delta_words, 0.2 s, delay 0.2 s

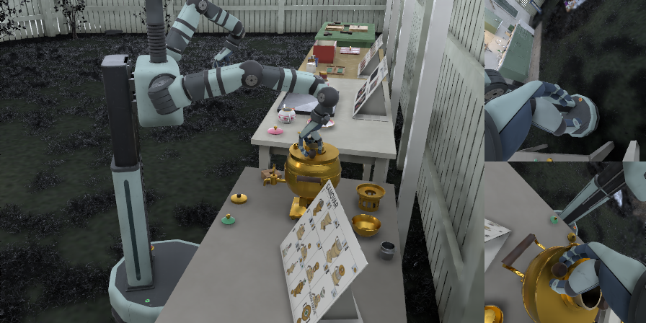R 246 636 1380, 30 94 -13, -87 33 36, 34, tips 12 17 104, 20 63 105, 5 63 105, -8 34 52. L -95 535 2101, 13 99 2, 97 -13 21, 35, tips 13 -15 104, 20 -63 105, 6 -63 106, -8 -33 55. Base. Camera 1611, 0 44 90, 100 0 0

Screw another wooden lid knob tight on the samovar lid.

R left 1 near 2 ccw 28 close 1t500499500i500499500m500499500r500500503 L right 0 close 1t500500500i500500500m500500500r500500499 B500500500
